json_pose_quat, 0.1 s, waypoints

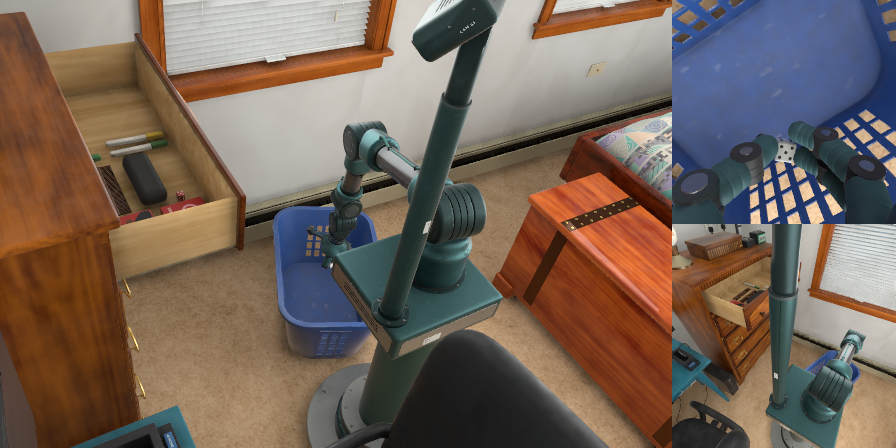R 538 -78 264, 17 -2 -99, 60 -79 12, 9, tips 0 -14 144, 35 102 130, 12 11 147, -12 14 146, -35 102 130. Camera -702 860 1914, 58 -44 -68, -49 -86 13
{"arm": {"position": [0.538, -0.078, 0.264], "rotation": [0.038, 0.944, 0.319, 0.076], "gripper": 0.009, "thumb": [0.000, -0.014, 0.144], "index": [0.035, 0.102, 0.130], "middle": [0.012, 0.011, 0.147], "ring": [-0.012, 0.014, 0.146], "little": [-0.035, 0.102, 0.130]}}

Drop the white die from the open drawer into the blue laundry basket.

{"arm": {"position": [0.537, -0.077, 0.209], "rotation": [0.037, 0.943, 0.322, 0.077], "gripper": 0.000, "thumb": [0.000, -0.012, 0.143], "index": [0.035, 0.102, 0.129], "ring": [-0.012, 0.009, 0.144], "little": [-0.035, 0.102, 0.129]}}
